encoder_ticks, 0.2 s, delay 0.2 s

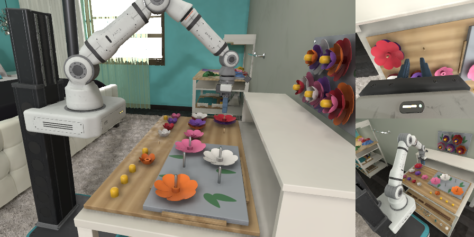R joints -15 42 87 -1 48 22, 702 156 875, 0 0 -100, -11 -99 0, 26. Torso joints 488. Base. Camera 647 -823 1148, -16 94 -32, 99 17 1
1877,2521,3043,2034,2596,2297,26,488,0,0,2048

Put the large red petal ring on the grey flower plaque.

1792,2595,2949,2029,2617,2333,26,488,0,0,2048
